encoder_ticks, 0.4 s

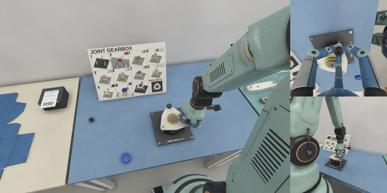R joints 10 9 140 0 23 -150, 304 -57 108, 3 -2 -100, -77 64 -4, 21, tips 0 -18 146, 17 9 147, -16 9 147. Torso joints 306. Base. Camera 43 197 700, 59 -11 -80, -18 -98 0
2158,2155,3641,2047,2311,345,21,0,-18,146,17,9,147,-16,9,147,306,0,0,2048

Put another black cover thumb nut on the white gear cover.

2157,2168,3644,2047,2293,347,6,0,-13,144,10,5,143,-9,5,144,306,0,0,2048
